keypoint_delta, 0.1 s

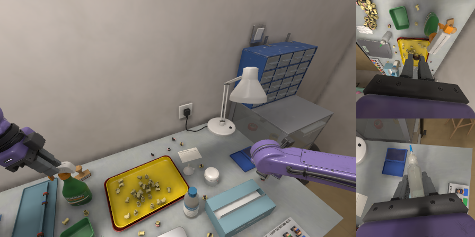R 334 522 385, 44 80 42, 70 0 -72, 34. L -355 397 295, 32 94 11, -33 0 94, 17. Base. Camera 669, 0 60 80, 100 0 0

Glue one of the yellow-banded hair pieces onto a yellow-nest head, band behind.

R500500500503500497497500503 L533501493457499525485499558
